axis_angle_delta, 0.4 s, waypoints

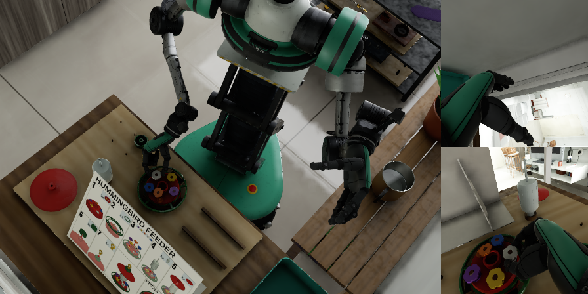R 450 -136 69, 62 41 -67, 56 -83 1, 14, tips 15 26 124, 15 66 125, 6 43 73, -10 40 64, -21 39 58. L 530 322 673, 83 -55 10, -55 -78 31, 96, tips 15 12 123, 21 -106 124, 4 -106 125, -13 -107 122, -28 -104 102. Base. Camera 1011 224 1628, -43 -13 -89, -47 88 10

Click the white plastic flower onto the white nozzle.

right position: 0.0 0.0 0.5; rotation: -0.84 -0.54 0.02 0.5; gripper: 0.0; thumb: 0.1 1.8 -0.5; index: 0.2 -1.6 -0.5; middle: 0.0 0.0 -0.4; ring: 0.0 0.0 -0.4; little: 0.1 0.0 -0.4
left position: 0.0 0.0 0.0
